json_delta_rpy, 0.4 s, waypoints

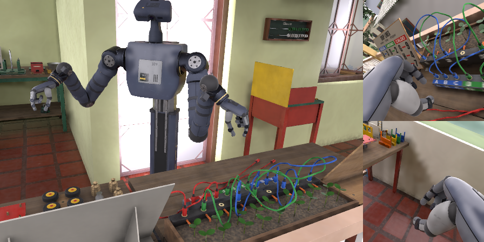R 420 -414 214, 36 16 -92, 74 -65 17, 15, tips 15 25 124, 15 68 126, 6 43 74, -10 40 66, -21 39 59. L 389 483 218, -3 19 -98, -17 -97 -18, 15, tips 15 -26 124, 15 -68 126, 7 -44 74, -10 -40 66, -21 -39 60. Base. Camera 1451 557 611, -91 -26 -32, -29 96 4

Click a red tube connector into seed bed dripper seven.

{"right": {"position": {"x": -0.2, "y": 0.1, "z": -0.2}, "thumb": {"thumb_x": -0.4, "thumb_y": -0.1, "thumb_z": -0.3}, "index": {"index_x": -0.1, "index_y": -0.3, "index_z": 0.0}, "middle": {"middle_x": 0.0, "middle_y": 0.1, "middle_z": 0.1}, "ring": {"ring_x": 0.3, "ring_y": 0.3, "ring_z": -0.7}, "little": {"little_x": 0.3, "little_y": 0.0, "little_z": 0.1}}, "left": {"position": {"x": -129.3, "y": 47.2, "z": -44.9}, "rotation": {"roll": 2.8, "pitch": 18.0, "yaw": -4.0}, "grip": 0.15, "thumb": {"thumb_x": -0.1, "thumb_y": -0.1, "thumb_z": 0.0}, "index": {"index_x": 0.4, "index_y": -0.5, "index_z": -0.5}, "middle": {"middle_x": 0.0, "middle_y": -0.1, "middle_z": 0.2}, "ring": {"ring_x": -0.1, "ring_y": 0.4, "ring_z": 0.4}, "little": {"little_x": 0.4, "little_y": -0.1, "little_z": -0.2}}, "base": {"forward": 0.0, "left": 0.1, "turn_left": 0.0}}
